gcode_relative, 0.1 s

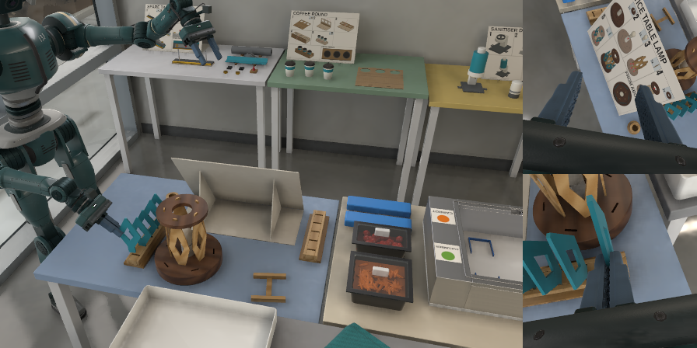R 680 -253 123, 77 17 -61, 24 -97 4, 3. L 710 251 513, 62 -17 -77, -26 -97 1, 58. Base. Camera 1604 -977 1055, -42 72 -56, 87 49 -2

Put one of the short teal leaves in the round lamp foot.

T1 G91 G1 X-4.4 Y-15.1 Z9.2 A0.4 B-0.2 C1.3 S0.0
